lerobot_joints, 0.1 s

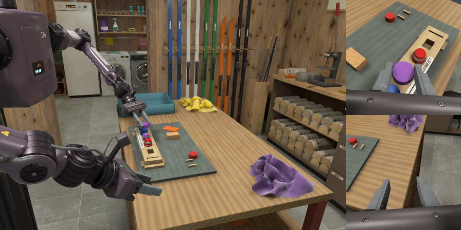R joints 7 94 -46 120 1 -3 -106, 484 -291 1034, 71 42 -57, 50 -86 0, 45. L joints 57 87 -101 117 -3 5 -120, 440 242 975, 54 -57 -62, -73 -69 0, 36. Torso joints 858. Base. Camera 505 -786 1414, 6 93 -36, 100 -6 1
{"right_j1.pos": 6.6, "right_j2.pos": 94.0, "right_j3.pos": -45.7, "right_j4.pos": 120.2, "right_j5.pos": 1.4, "right_j6.pos": -2.9, "right_j7.pos": -105.9, "right_grip.pos": 41, "left_j1.pos": 57.0, "left_j2.pos": 86.6, "left_j3.pos": -101.3, "left_j4.pos": 116.8, "left_j5.pos": -3.4, "left_j6.pos": 4.7, "left_j7.pos": -120.3, "left_grip.pos": 32, "t1.pos": 857.6, "forward.pos": 0.0, "left.pos": 0.0, "turn_left.pos": 0.0}

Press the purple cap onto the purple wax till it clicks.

{"right_j1.pos": 6.6, "right_j2.pos": 94.0, "right_j3.pos": -45.8, "right_j4.pos": 120.3, "right_j5.pos": 1.5, "right_j6.pos": -2.9, "right_j7.pos": -106.0, "right_grip.pos": 41, "left_j1.pos": 55.1, "left_j2.pos": 83.0, "left_j3.pos": -102.0, "left_j4.pos": 117.5, "left_j5.pos": 0.5, "left_j6.pos": -2.1, "left_j7.pos": -118.7, "left_grip.pos": 0, "t1.pos": 857.6, "forward.pos": 0.0, "left.pos": 0.0, "turn_left.pos": 0.0}
